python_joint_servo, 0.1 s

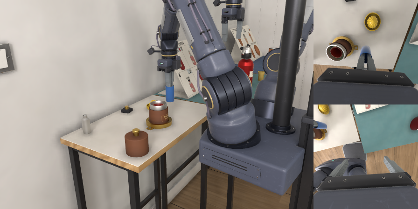R joints -1 -12 11 106 -17 90 13, 298 -250 1134, 0 0 -100, 0 -100 0, 110. L joints -33 39 -3 94 -18 59 50, 442 4 950, 0 0 -100, 14 -99 0, 7. Torso joints 497. Base. Camera -310 866 1277, 65 -68 -34, -73 -68 -4
right.servo_j([-0.022, -0.202, 0.189, 1.844, -0.304, 1.570, 0.219])
right.gripper.move(0.110)
left.servo_j([-0.578, 0.683, -0.052, 1.633, -0.316, 1.027, 0.864])
left.gripper.move(0.007)
torso.move(0.497)
base.move(0.000, 0.000, 0.000)

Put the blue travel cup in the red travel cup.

left.servo_j([-0.539, 0.539, -0.061, 1.703, -0.317, 1.088, 0.798])
left.gripper.move(0.010)
